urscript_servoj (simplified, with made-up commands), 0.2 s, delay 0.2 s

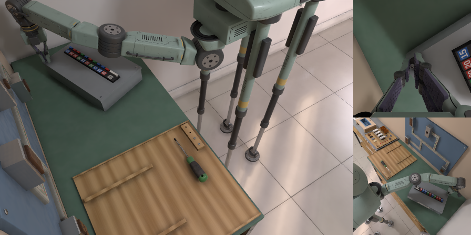R joints 19 105 93 38 78 100 46, 760 -428 95, 0 1 -100, -97 24 0, 8. Torso joints 560. Base. Camera 792 680 923, -32 -51 -80, -84 54 -1
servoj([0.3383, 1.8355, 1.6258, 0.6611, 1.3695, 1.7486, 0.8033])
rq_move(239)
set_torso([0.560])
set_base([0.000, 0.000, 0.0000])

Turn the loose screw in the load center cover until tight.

servoj([0.3040, 1.8267, 1.5850, 0.7211, 1.3912, 1.7569, 1.7101])
rq_move(255)
set_base([0.000, 0.000, 0.0001])
